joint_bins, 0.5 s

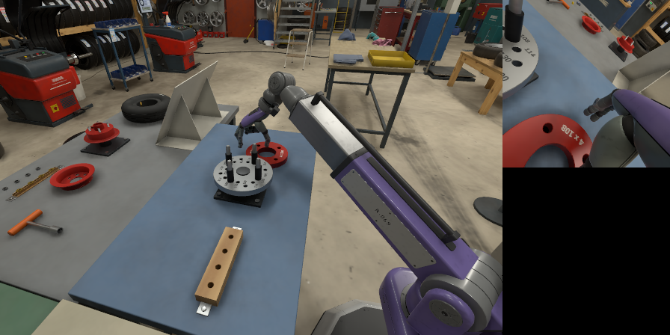R joints 43 115 186 20 -92 -38, 582 -393 42, -11 0 -99, 99 0 -11, 80, tips 15 0 122, 24 95 122, 7 95 123, -9 31 78, -19 33 70. Torso joints 350. Camera 441 361 492, 16 -79 -59, -98 -19 -1

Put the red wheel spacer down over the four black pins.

122 128 128 126 130 133 219 128 128 128 128 128 128 128 128 128 128 128 128 128 128 128 128
